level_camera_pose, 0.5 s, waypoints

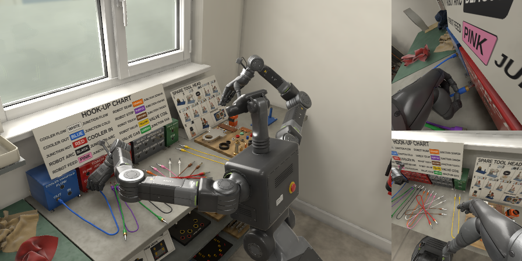R 184 643 1507, -15 79 -60, -70 34 63, 96, tips 15 -12 123, 21 106 124, 4 106 125, -13 107 122, -28 104 102. L -426 945 1202, -20 97 16, 62 0 79, 0, tips 17 -39 107, 19 -54 110, 6 -45 62, -10 -43 56, -22 -42 51. Base. Camera 974, 1 47 88, 100 -2 0
R546661627485579440430534563096t500500500i500500500m500500500r500500500l500500500 L394736550480597516562500579000t500500500i500500500m500500500r500500500l500500500 B500500500

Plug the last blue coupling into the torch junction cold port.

L390735553478596517562500579000t504474479i506526477m500501501
